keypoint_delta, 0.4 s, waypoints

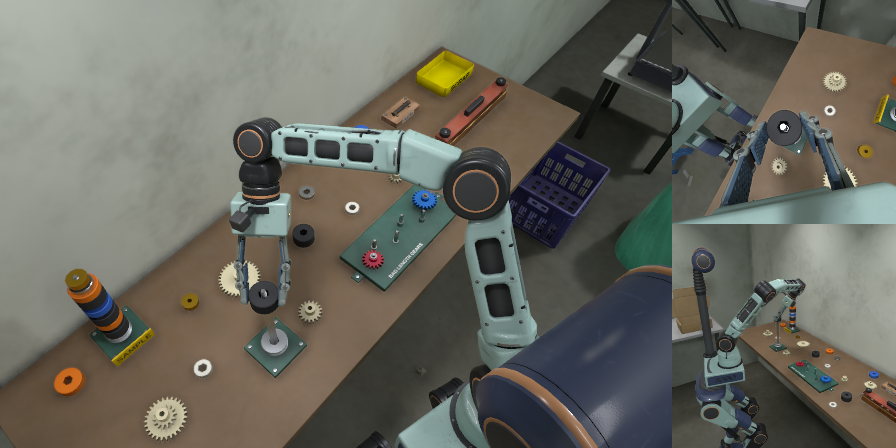R -127 818 448, -2 84 -54, -100 0 4, 55. Base. Camera 1071, 1 80 59, 100 -1 0

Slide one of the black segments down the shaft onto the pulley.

R500613500489499501511499500 B500500500
